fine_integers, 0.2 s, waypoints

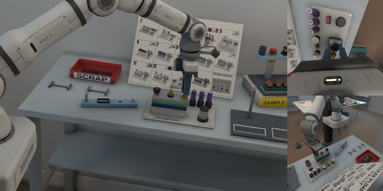R 447 -572 114, 0 -1 -100, -99 -16 0, 24. Base. Camera -1063 -479 863, 89 3 -46, 7 -99 7
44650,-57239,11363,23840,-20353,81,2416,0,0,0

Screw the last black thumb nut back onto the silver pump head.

44660,-57243,10840,23838,-20352,94,1636,0,0,0
